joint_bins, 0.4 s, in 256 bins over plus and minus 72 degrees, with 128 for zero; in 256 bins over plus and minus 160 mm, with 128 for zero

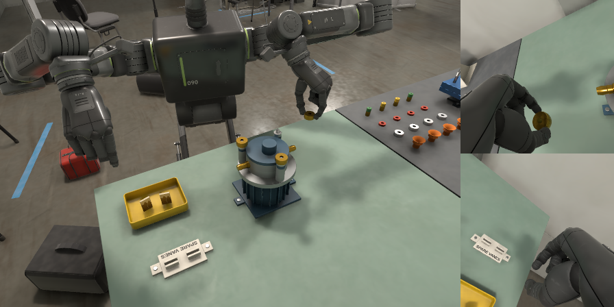R joints 119 50 -79 95 -95 82 -148, 565 -219 1050, 0 0 -100, 97 26 0, 7, tips 15 31 124, 15 63 125, 6 44 74, -10 40 66, -22 39 60. L joints 132 57 -96 134 83 -109 112, 405 253 976, 1 -1 -100, -75 -66 0, 12, tips 15 -28 124, 15 -67 125, 6 -44 63, -10 -41 57, -22 -41 52. Torso joints 175. Base. Camera 1037 -51 1417, -76 10 -65, 17 98 -5

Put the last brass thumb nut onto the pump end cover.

128 128 128 128 128 128 128 19 128 128 128 128 128 128 128 128 128 128 128 128 128 128 128 153 75 86 78 181 132 192 0 128 128 128 128 128 128 128 127 128 127 127 126 128 128 128 128 128 128 128
